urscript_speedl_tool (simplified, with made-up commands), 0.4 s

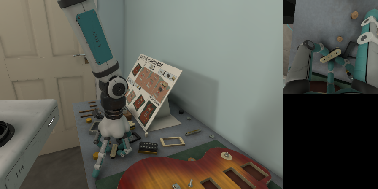R -79 422 464, 0 100 0, 100 0 -3, 28, tips 0 -22 133, 111 -36 131, 13 18 133, -13 18 133, -113 -37 129. Camera 428, 2 39 92, 100 -4 0

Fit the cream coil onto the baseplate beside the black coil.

speedl(in_tool([0.000, 0.000, 0.000, 0.00, 0.00, 0.00]), a=5)
rq_move(235)
set_thumb([0.000, 0.013, 0.000])
set_index([0.000, 0.000, 0.000])
set_middle([-0.008, -0.009, -0.002])
set_ring([0.007, -0.010, 0.000])
set_little([0.000, 0.000, 0.000])
